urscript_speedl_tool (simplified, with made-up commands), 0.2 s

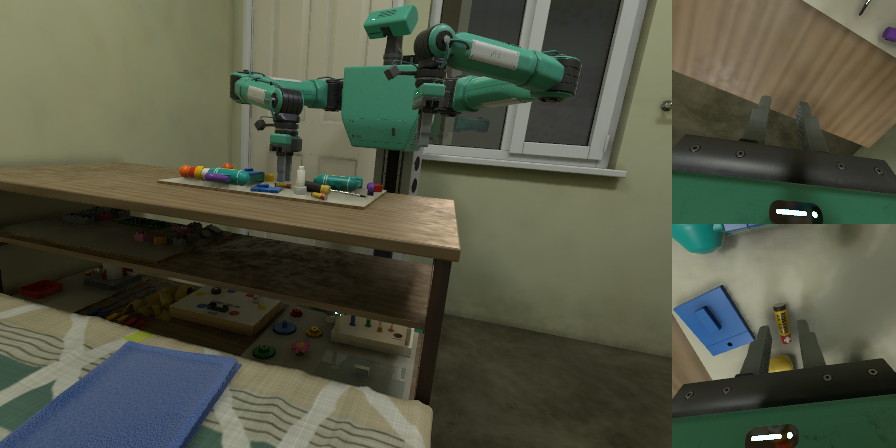R -142 120 1061, 0 100 0, 27 0 96, 30. L 200 -9 872, 0 100 1, 2 -1 100, 30. Camera 921, 2 23 97, 100 -8 0

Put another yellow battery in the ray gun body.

right: speedl(in_tool([0.003, -0.004, 0.065, 0.02, 0.01, 0.00]), a=5)
right: rq_move(186)
left: speedl(in_tool([0.000, 0.000, 0.000, 0.00, 0.00, 0.00]), a=5)
left: rq_move(185)
